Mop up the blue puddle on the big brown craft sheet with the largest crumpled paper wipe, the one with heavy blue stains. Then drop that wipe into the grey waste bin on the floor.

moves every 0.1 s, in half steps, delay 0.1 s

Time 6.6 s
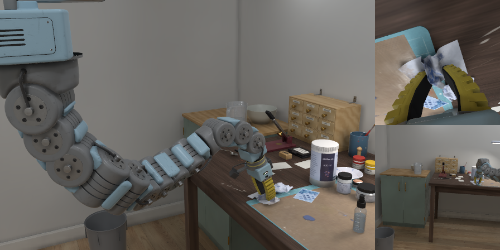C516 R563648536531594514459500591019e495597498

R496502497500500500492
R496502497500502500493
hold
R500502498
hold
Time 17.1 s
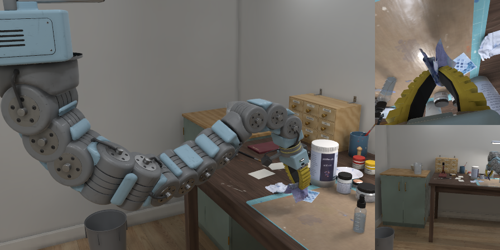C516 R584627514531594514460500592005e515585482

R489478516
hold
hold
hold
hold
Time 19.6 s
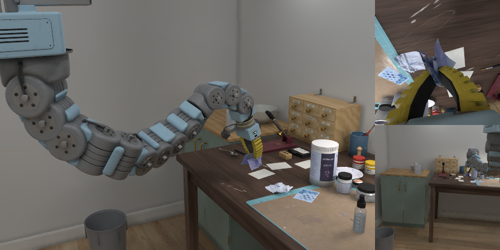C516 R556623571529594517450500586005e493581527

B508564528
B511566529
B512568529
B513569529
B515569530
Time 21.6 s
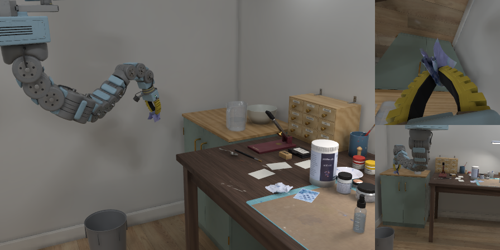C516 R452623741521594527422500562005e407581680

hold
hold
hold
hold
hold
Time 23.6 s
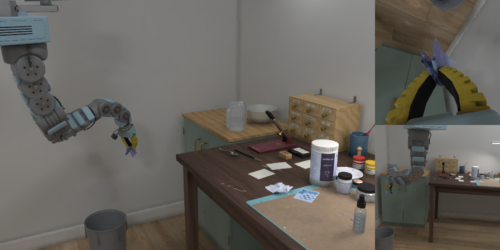C516 R415675733515594531410499545005e365617673

R439586486502490500500
R438588484500490500500
R439586486502490498500
R438586486502490500500
R441588486502490500500
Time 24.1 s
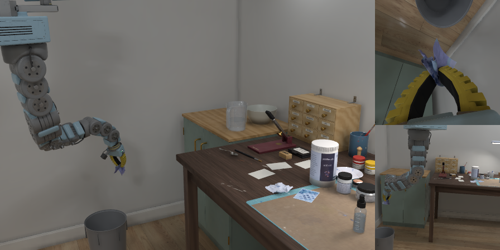C516 R400697730513593534407499537005e355628666

R441592486502490500500
R446590485502490498500
R447590487502490498500
R451594488502490500500
R455596491502490500500
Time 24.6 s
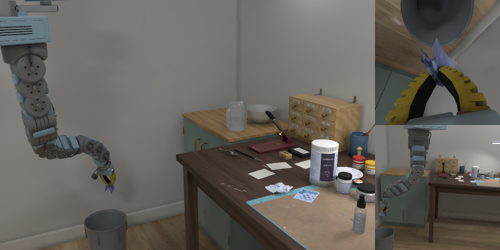C516 R383726726509593535404500526005e349644657

R461594491502492498500
R467586492502492498500
R473576491502492500500
R481560493502494502500
R488544498502494502500
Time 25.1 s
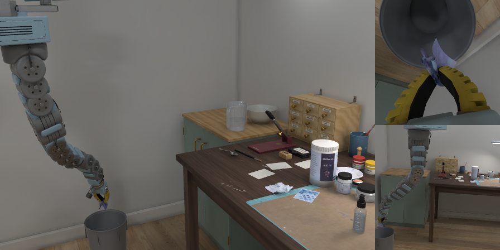C516 R374747724508593537402501520005e356652656

R496524499
hold
hold
hold
hold
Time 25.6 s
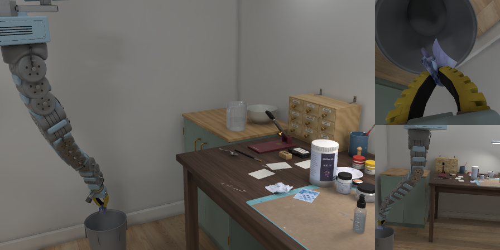C516 R373752723507593537402500518005e362653657

hold
hold
hold
hold
hold
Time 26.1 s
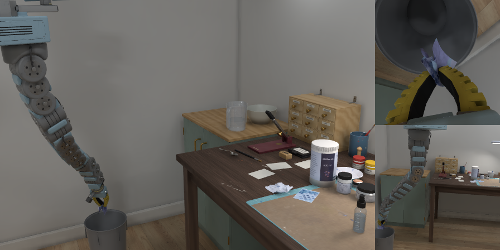C516 R373751723507593537402500518005e362653658

R500498500500500500540
R500496500500500500540
R500496500500500500540
R498496498500500500540
R498496498500500500540
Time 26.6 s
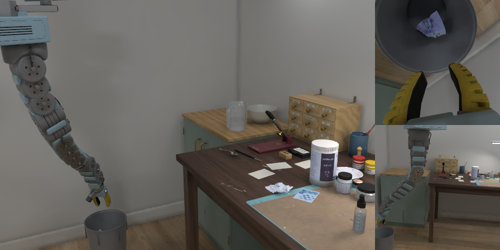C516 R373750724507592538402500518065e361653657

R497496495500500500527
R497488491
R497478481
R495468471e431504462
R492464462e427500462
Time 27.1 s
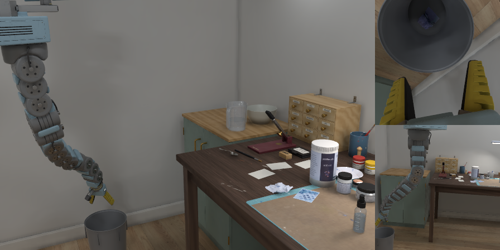C516 R373747720506592538402499518092e354653653

R492458460
R491456456
R491454454
R492460460
R495472471
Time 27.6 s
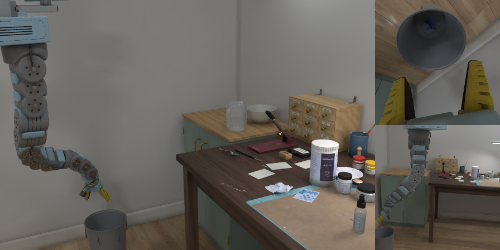C516 R370734707506592538402499518092e334649642

R500484486
hold
hold
hold
hold
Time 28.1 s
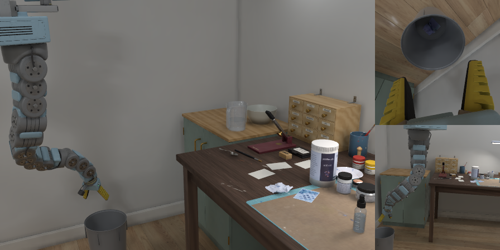C516 R370732705507592538402500518092e332648641

hold
hold
hold
hold
hold
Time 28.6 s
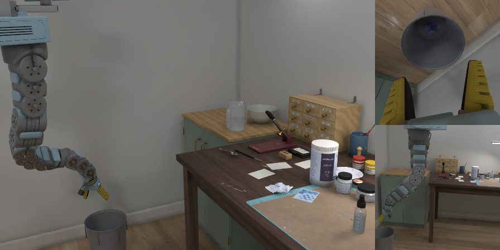C516 R370732705507592538402500518092e332648641

hold
hold
hold
hold
hold
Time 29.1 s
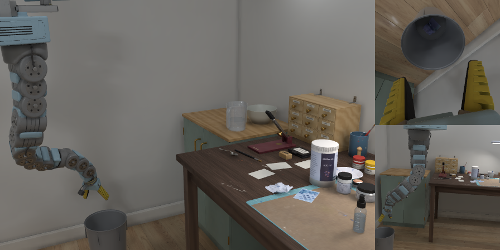C516 R370732705507592538402500518092e332648641

hold
hold
hold
hold
hold
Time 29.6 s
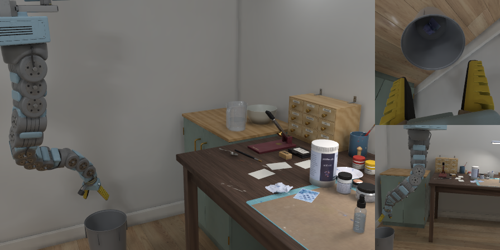C516 R370732705507592538402500518092e332648641

done
